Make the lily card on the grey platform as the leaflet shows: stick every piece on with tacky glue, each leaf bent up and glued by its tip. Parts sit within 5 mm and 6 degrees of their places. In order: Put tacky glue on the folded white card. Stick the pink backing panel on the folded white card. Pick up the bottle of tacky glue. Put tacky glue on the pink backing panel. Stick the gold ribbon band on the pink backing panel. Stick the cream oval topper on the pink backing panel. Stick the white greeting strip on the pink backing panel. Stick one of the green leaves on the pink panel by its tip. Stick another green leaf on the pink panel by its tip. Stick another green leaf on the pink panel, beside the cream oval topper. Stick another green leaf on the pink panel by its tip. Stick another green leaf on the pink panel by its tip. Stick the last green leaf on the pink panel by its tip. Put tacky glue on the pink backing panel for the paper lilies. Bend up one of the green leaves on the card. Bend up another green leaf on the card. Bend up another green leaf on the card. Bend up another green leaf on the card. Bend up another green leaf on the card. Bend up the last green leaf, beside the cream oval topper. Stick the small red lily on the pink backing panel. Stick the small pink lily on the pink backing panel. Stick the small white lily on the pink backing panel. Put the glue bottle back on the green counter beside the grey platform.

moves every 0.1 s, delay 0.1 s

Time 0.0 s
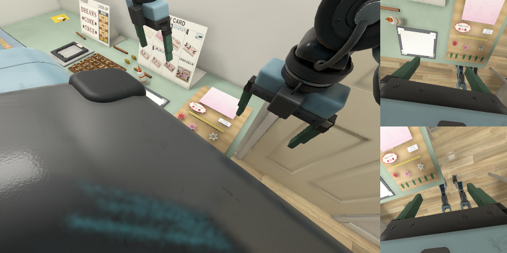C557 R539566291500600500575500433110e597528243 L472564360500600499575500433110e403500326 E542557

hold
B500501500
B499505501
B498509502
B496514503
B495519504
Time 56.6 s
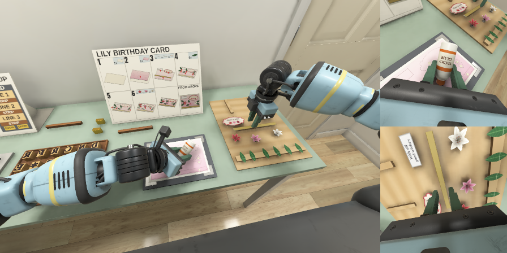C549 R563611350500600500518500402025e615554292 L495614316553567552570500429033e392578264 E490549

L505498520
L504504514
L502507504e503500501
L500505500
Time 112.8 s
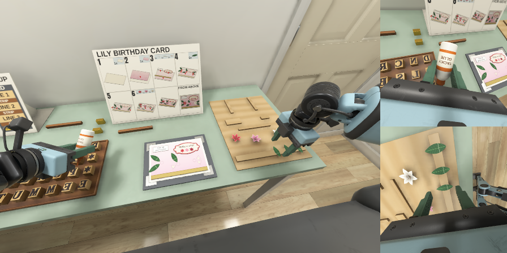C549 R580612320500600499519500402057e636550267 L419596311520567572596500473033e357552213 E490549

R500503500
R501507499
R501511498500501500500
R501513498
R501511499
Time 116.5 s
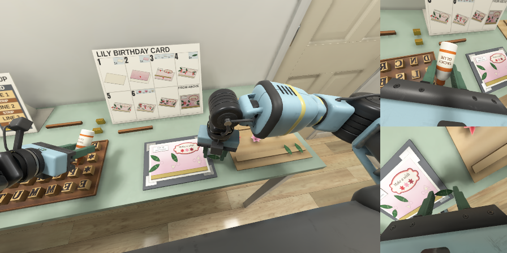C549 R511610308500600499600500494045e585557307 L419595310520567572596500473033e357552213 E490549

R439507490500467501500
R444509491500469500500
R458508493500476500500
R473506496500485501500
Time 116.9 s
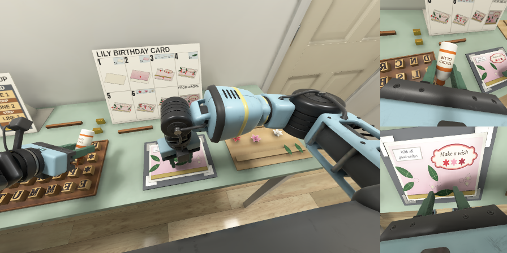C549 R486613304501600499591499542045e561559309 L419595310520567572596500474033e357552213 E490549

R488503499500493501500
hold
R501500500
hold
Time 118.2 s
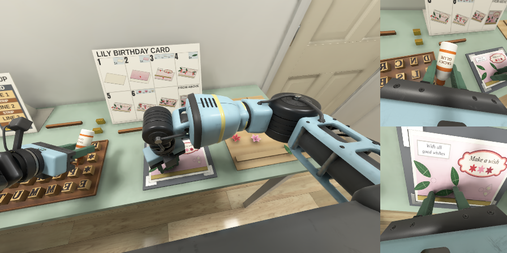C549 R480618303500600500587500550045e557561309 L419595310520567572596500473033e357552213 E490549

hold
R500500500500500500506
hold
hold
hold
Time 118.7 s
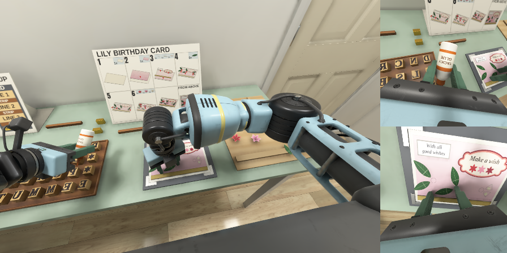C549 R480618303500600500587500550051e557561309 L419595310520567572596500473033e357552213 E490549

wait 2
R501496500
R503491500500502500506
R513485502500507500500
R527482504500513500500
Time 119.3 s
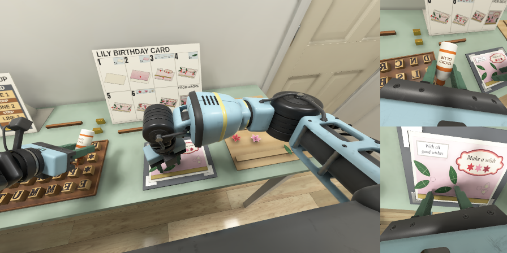C549 R483614303500600500589500546057e560559309 L419595310520567572596500473033e357552213 E490549

R544485507500521500500
R556489509500528500500
R562493510500531500500
R565497510500532500500
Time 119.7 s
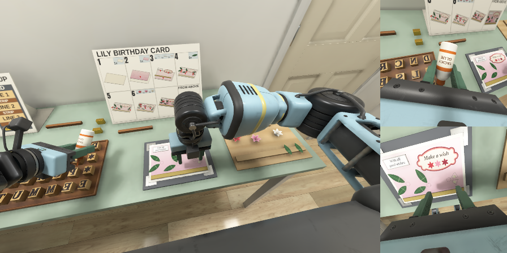C549 R506609307500600500600500508057e583557307 L419595310520567572596500473033e357552213 E490549

R566499511499532500500e564494478
R566500511499532500500
R564500510500531500500
R562501509500530499500
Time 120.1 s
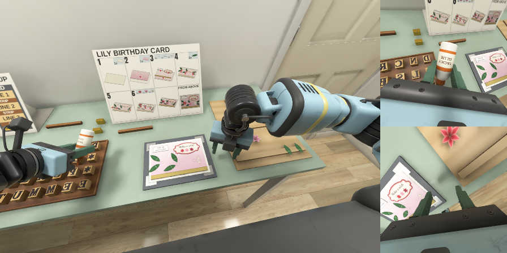C549 R534608312499600500592501460057e611555295 L419595310520567572596500473033e357552213 E490549

R563500510500531499500
R565500510500532500500
R566501510500532500500
R566502511500532499500
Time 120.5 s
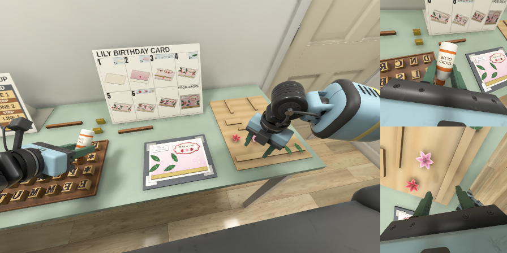C549 R563609317499600500562500422057e630552277 L419595310520567572596500473033e357552213 E490549

R564504510500531499500
R559507509500529500500
R545507507500523500500
R529505505500515500500
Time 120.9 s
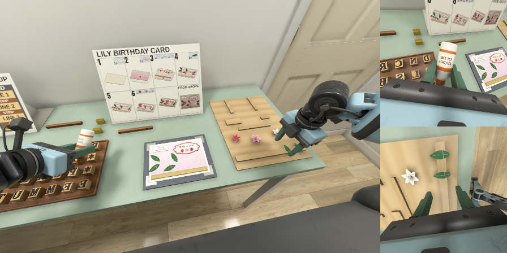C549 R588611321499600500524500403057e639548262 L419595310520567572596500473033e356552213 E490549

R514502503
R504500501500501499500
hold
hold
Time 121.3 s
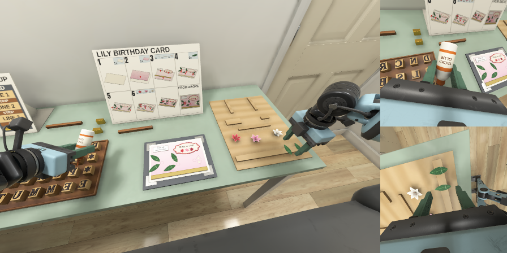C549 R592612321500600500518500402057e640548261 L419595310520567572596500473033e357552213 E490549

R500504500500500500500
R501507501
R501511501
R501513501
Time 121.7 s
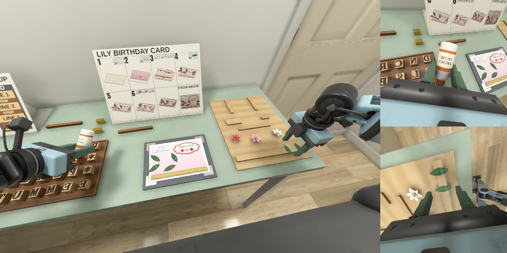C549 R592615322500600500518500402057e639549261 L419595310520567572596500473033e357552213 E490549

R500511500
R500507500
hold
hold
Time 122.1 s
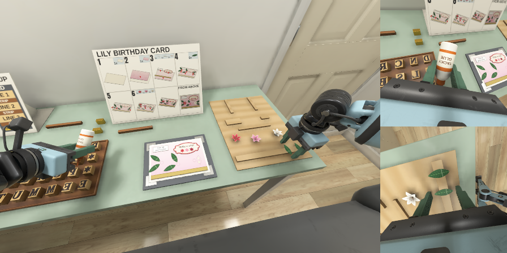C549 R592618322500600500518500402057e639549262 L419595310520567572596500473033e357552213 E490549

R500500500
hold
R500500500500500500497
hold
R500500500500500500497
hold
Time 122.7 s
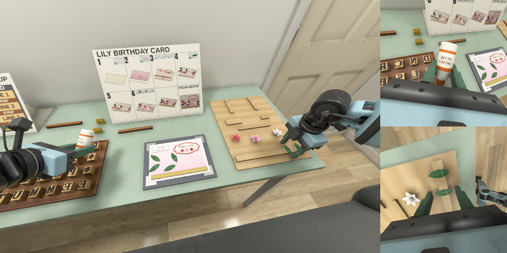C549 R592618322500600500518500402051e639549262 L419595310520567572596500473033e357552213 E490549

R500500500500500500497
hold
R500500500500500500497
hold
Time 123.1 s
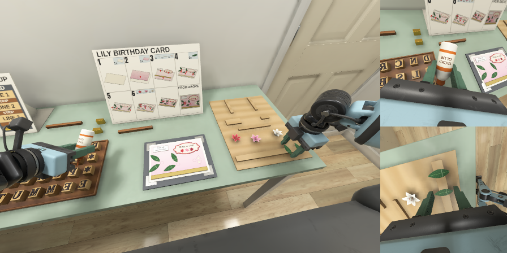C549 R592618322500600500518500402046e639549262 L419595310520567572596500473033e357552213 E490549

R500500500500500500497
hold
hold
hold
R499497500500501500500
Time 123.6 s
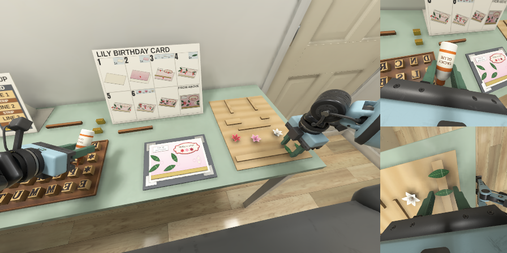C549 R592618322500600500518500402045e639549262 L419595310520567572596500473033e357552213 E490549

R496493500500503500500
R485488498500511500500e497496507
R473485495500520500500
R461486493500528500500
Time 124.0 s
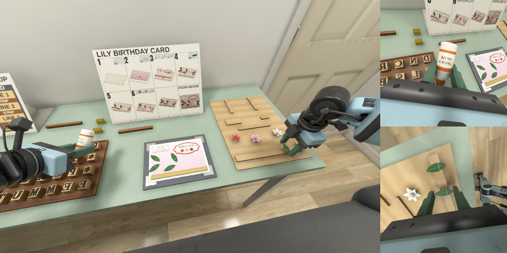C549 R586613321500600500501500400045e638548264 L419595311520567572596500473033e357552213 E490549

R452490492500533500500
R449494492500536500500
R448497492500537500500
R447500491500537500500e473509534
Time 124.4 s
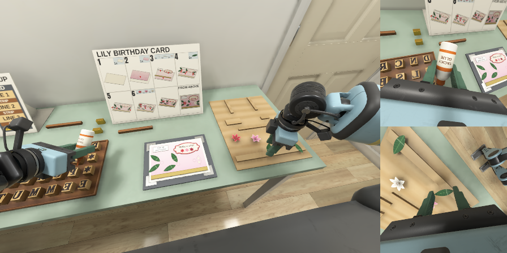C549 R564610317500600500451500413045e630552277 L419596310520567572596500473033e357552213 E490549

R448500491500537500500e470508534
R447500491500538500500
R445500491500539501500
R446502492500539501500
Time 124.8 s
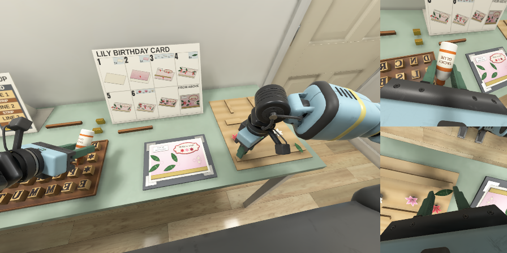C549 R540610313500600500411500454045e615557292 L419595310520567572596500473033e357552213 E490549

R448504492500538500500
R449507491500537500500
R450510492501537500500e453513519
R460510493500530500500
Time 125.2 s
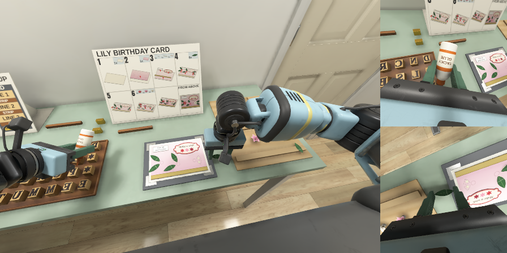C549 R517613309500600500400500509045e594563302 L419595310520567572596500473033e357552213 E490549

R474507496500519500500
R488504498500510500500
R496501499
hold
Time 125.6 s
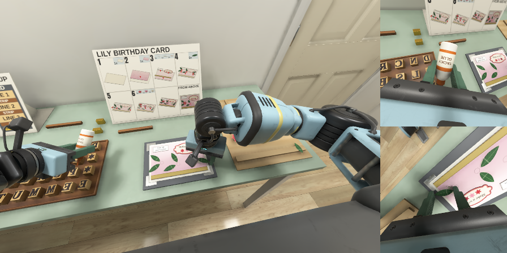C549 R510615308500600500404500528045e587566304 L419595310520567572596500473033e357552213 E490549

hold
R500504500
R501508500500501500500
R501509500
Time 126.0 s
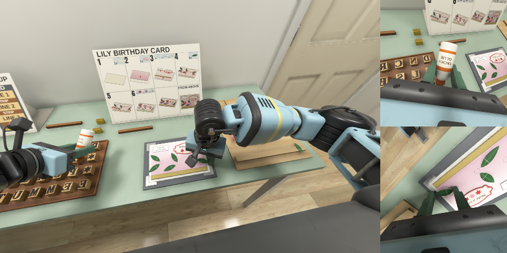C549 R510617308500600500404500528045e587567304 L419595310520567572596500473033e357552213 E490549

R500507500
hold
R500501500
hold
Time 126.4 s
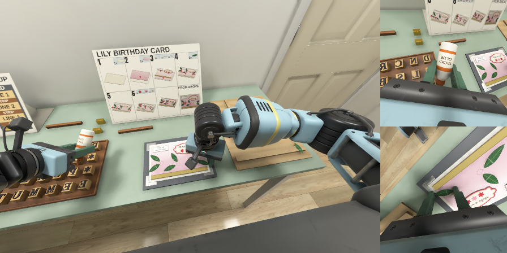C549 R510619308500600500404500528045e587568303 L419595310520567572596500473033e357552213 E490549

hold
R500500500500500500506
hold
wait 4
R501495500
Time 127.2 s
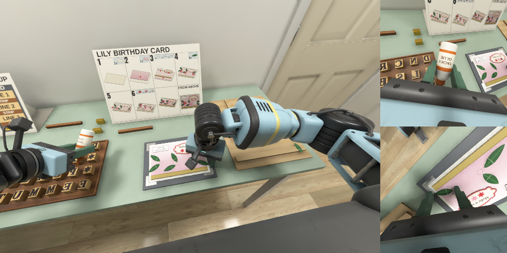C549 R510619308500600500404500528051e587568303 L419595310520567572596500473033e357552213 E490549

R503490501500498500506
R513485503500491500500
R526482504500483500500
R540483506500475500500
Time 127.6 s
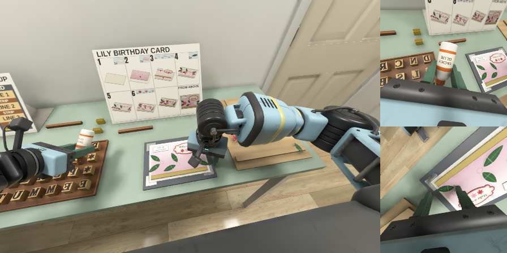C549 R514614309500600500402500519057e593564302 L419596310520567572596500473033e357552213 E490549

R550487508500468500500
R557492509500463500500
R560496509499461500500e551482469
R560499510499462500500
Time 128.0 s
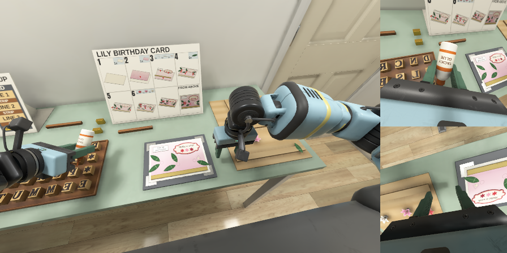C549 R537609312500600501405500469057e615557292 L419595310520567572596500473033e357552213 E490549

R559500510500462500500
R558500509500463500500
R557500509500464500500
R557500509500463499500
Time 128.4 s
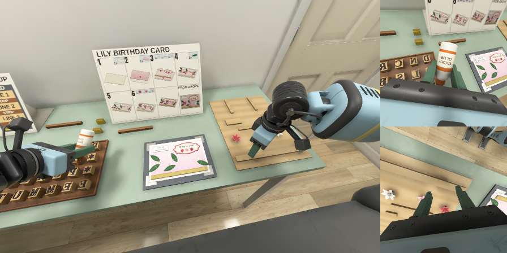C549 R563609317499600500436500423057e631551275 L419595310520567572596500473033e357552213 E490549

R557501509500463499500
R557503509500463500500
R557506510500463500500
R550507508500467500500
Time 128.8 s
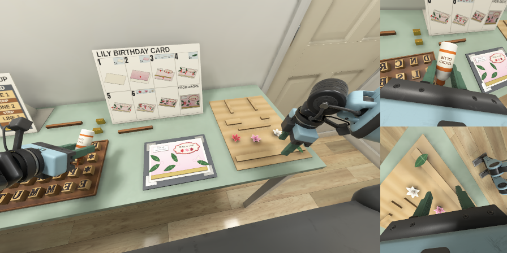C549 R588609321499600500487500401057e640548261 L419595310520567572596500473033e357552213 E490549

R536506506500476500500
R521503504500486499500
R508501501500494499500
R502500500
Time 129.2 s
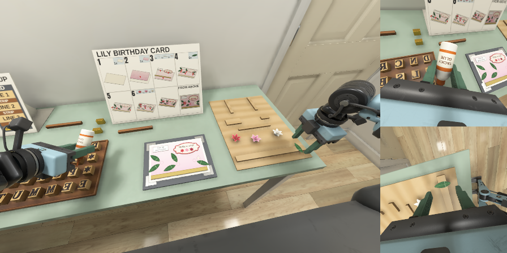C549 R602612323499600500518500402057e641546257 L419595310520567572596500473033e357552213 E490549

R500500500
hold
R499502500
R500505501
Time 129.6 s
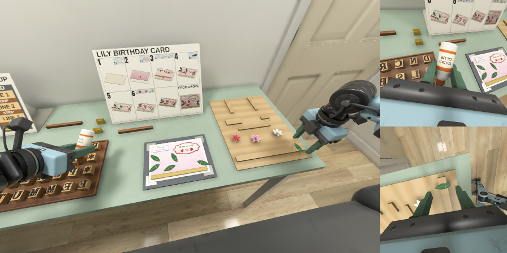C549 R602612323500600500518500402057e641546257 L419595310520567572596500473033e357552213 E490549

R501508501
R501512501
R500513501
R500510500
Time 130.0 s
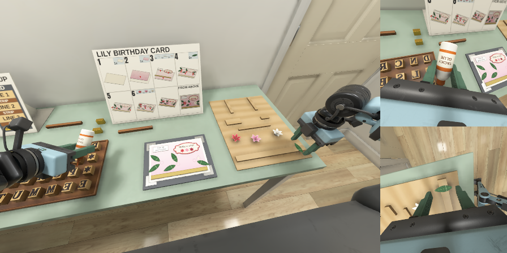C549 R602617324500600500518500402057e641548258 L419595310520567572596500473033e357552213 E490549

R500505500
hold
hold
R500500500500500500497
hold
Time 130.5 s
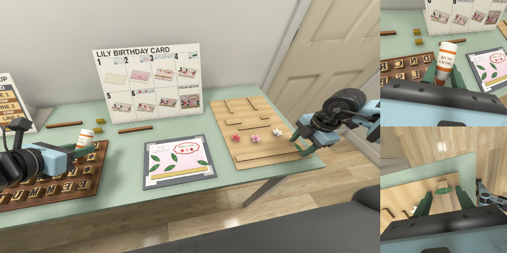C549 R602618324500600500518500402057e641548258 L419595310520567572596500473033e357552213 E490549

R500500500500500500497
hold
R500500500500500500497
hold
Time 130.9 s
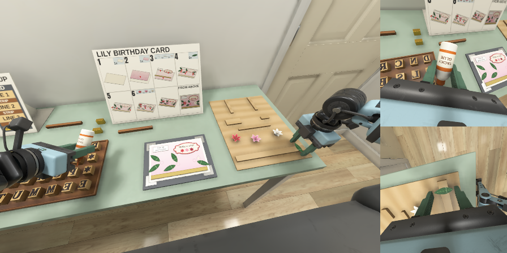C549 R602618324500600500518500402048e641548258 L419595310520567572596500473033e357552213 E490549

R500500500500500500497
hold
R500500500500500500497
hold
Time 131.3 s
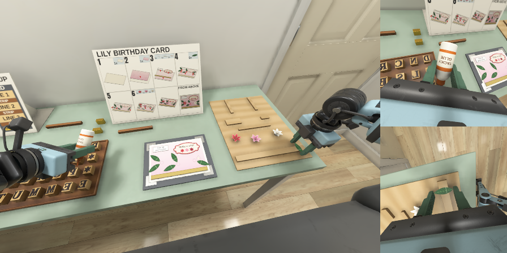C549 R602618324500600500518500402045e641548258 L419595310520567572596500473033e357552213 E490549

hold
hold
R499497500
R495492500500502500500
R482487498500507500500
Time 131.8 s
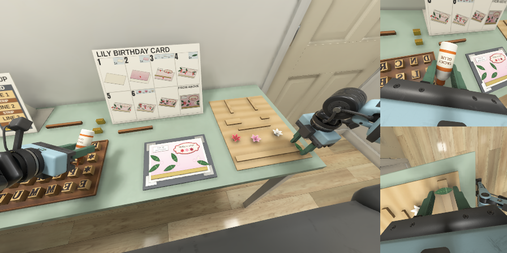C549 R601616324500600500517500401045e641548258 L419595310520567572596500473033e357552213 E490549

R468485497500512500500e495500512
R454486497500516500500e490500522
R445490496500519500500e485505529
R438495495500521500500e480511534
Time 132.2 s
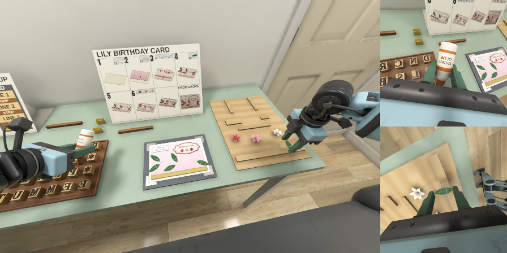C549 R582610322500600500494500400045e637549267 L419595310520567572596500473033e357552213 E490549

R435498495500523500500e474512539
R436499495500522500500e470511540
R439500495500522500500e467511538
R437500495500522501500e460512538
